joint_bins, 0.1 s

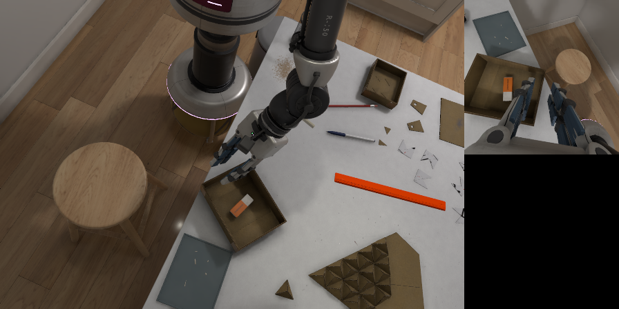R joints -38 65 93 -68 31 -44, 519 230 831, 40 -29 -87, -59 -81 0, 36. Torso joints 145. Camera 790 243 1521, -40 -2 -92, -38 91 15

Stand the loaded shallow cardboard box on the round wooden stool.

128 132 125 126 128 130 76 128
